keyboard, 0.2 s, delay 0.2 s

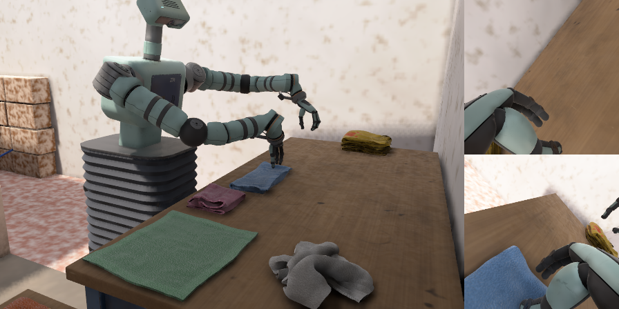R 171 384 1376, 1 100 3, 43 -3 90, 42, tips 12 12 105, 18 67 106, 4 66 106. L 316 271 1531, 0 100 0, -81 0 58, 32, tips 12 -17 105, 18 -61 106, 4 -62 105. Base. Camera 1214, 0 25 97, 100 -1 0

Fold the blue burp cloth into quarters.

R> a2 f2 s3 k1
